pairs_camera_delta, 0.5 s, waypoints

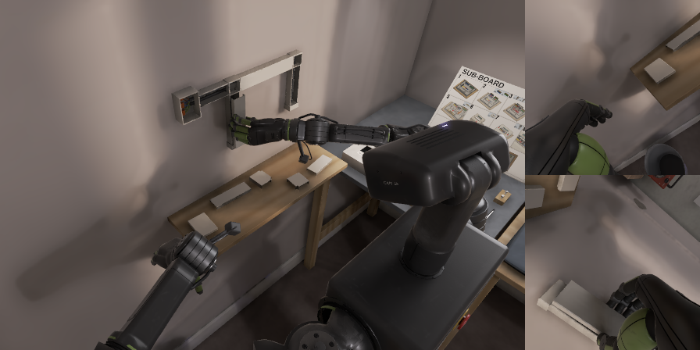R -61 -148 1100, -66 -48 58, -75 49 -46, 36, tips 15 22 124, 21 73 126, 4 73 125, -12 72 122, -28 70 109. L -183 227 890, -1 74 68, 67 51 -54, 96, tips 15 12 123, 21 -106 124, 4 -106 125, -13 -107 122, -28 -104 102. Base. Camera 1769, 1 -74 -68

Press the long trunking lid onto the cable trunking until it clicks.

R: position x=-10 y=-8 z=+6 rotation rx=+0.8 ry=+3.6 rz=+6.2 grip=-15 thumb thumb_x=+1 thumb_y=+28 thumb_z=-8 index index_x=-1 index_y=-16 index_z=-4 middle middle_x=+0 middle_y=-7 middle_z=-2 ring ring_x=+0 ring_y=-4 ring_z=-1 little little_x=+0 little_y=+0 little_z=+0 | L: position x=+0 y=+0 z=+0 rotation rx=-0.2 ry=-0.1 rz=+0.2 | base forward=+0 left=-1 turn_left=+0.0
